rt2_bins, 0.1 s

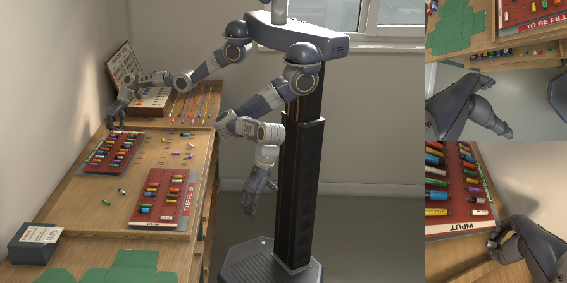R 520 -605 27, 0 0 -100, 97 22 0, 18, tips 15 30 125, 24 64 126, 6 63 126, -10 41 66, -22 39 59. L 342 379 134, -42 0 -91, -91 0 42, 96, tips 15 12 123, 21 -106 124, 4 -106 125, -13 -107 122, -28 -104 102. Base. Camera 1062 1412 965, -42 -79 -44, -88 47 -1

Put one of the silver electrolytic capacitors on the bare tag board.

0 128 128 128 128 128 128 231 128 129 128 128 126 128 128 126 128 128 128 128 128 128 128 128 128 128 128 128 128 0 128 128 128 128 128 128 128 128 128 128 128 128 128 128 128 128 128 128
